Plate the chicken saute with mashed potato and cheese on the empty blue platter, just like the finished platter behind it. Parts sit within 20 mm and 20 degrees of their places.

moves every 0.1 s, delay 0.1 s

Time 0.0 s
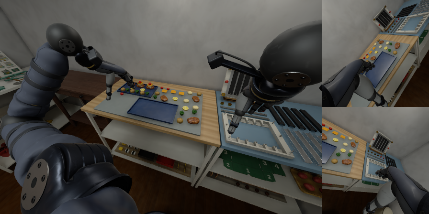C540 R557560308500600500565500576096t515488623i521606624m504606625r487607622l472604602e604517239 L458562349500600500435500424096t515512623i521394624m504394625r487393622l472396602e389569308

hold
B504500502
B514500507
B527500514
B540501521
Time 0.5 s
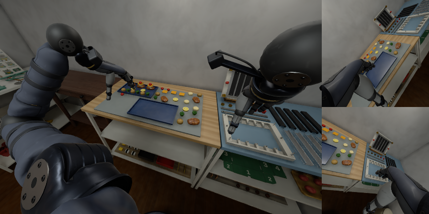C539 R557559308500600501565499576096t515488623i521606624m504606625r487607622l472604602e605517240 L458562349500600501435501424096t515512623i521394624m504394625r487393622l472396602e390569309

B551501526
L501501503 B558501529
B562502530
B563502532
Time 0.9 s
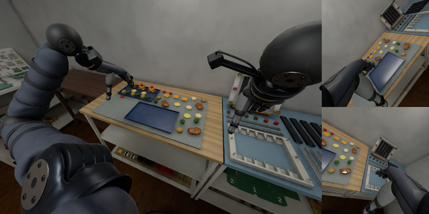C540 R557560308500600500565500576096t515488623i521606624m504606625r487607622l472604602e604517239 L458562349500600500435500424096t515512623i521394624m504394625r487393622l472396602e389569308

B561502530
B555501526
B546501522
B534501517
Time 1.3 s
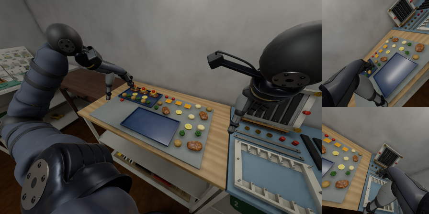C540 R556560308500600500565500576096t515488623i521606624m504606625r487607622l472604602e604517238 L458562349500600500435500424096t515512623i521394624m504394625r487393622l472396602e388569307

L499499497 B521501512
B509500504
hold
hold
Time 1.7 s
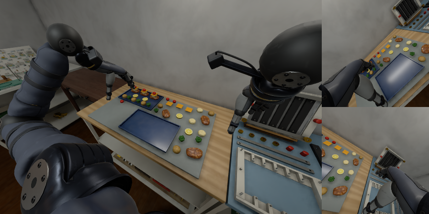C540 R557560308500600500565500576096t515488623i521606624m504606625r487607622l472604602e604517239 L458562349500600500435500424096t515512623i521394624m504394625r487393622l472396602e389569307

hold
hold
hold
hold
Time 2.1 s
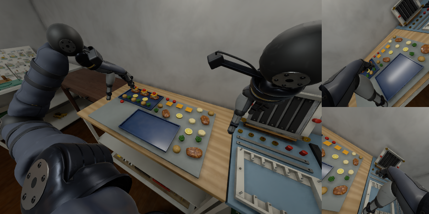C540 R557560308500600500565500576096t515488623i521606624m504606625r487607622l472604602e604517239 L458562349500600500435500424096t515512623i521394624m504394625r487393622l472396602e389569307

hold
hold
Lr500502501
Li501500500m501500500r500525500l501510505
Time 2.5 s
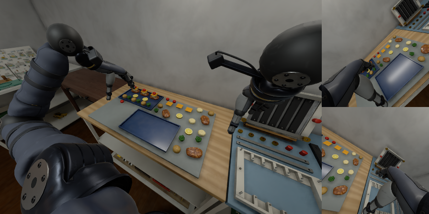C540 R557560308500600500565500576096t515488623i521606624m504606625r487607622l472604602e604517239 L458562349500600500435500424096t515512623i521394624m504394625r487394622l472396602e389569308

Li502500500m502500500r501555484l504540505
Li502500500r502558458l507562483
Lr502535448l506550456
Lr501511464l503521457
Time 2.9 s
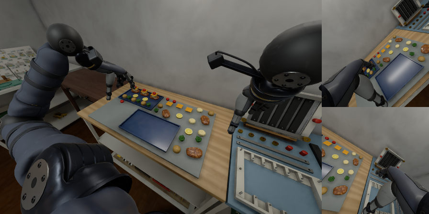C540 R557560308500600500565500576096t515488623i521606624m504606625r487607622l472604602e604517239 L458562349500600500435500424096t515512623i523394624m506394625r489459582l478460585e389569308

Lr501501485l500501478
Ll500499495
Ll501500498
Lr500500499l501500498
L502501500
L503502500500501500500l500500498
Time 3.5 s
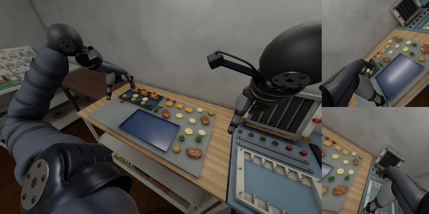C540 R557560308500600500565500576096t515488623i521606624m504606625r487607622l472604602e604517239 L458562349500600500435500424096t515512623i523394624m506394625r490460566l479461562e389569308

L505503501500502499500
L506504501499503499500e503504504
L508505501499503499500e504506506
L509505501500503499500e504504505
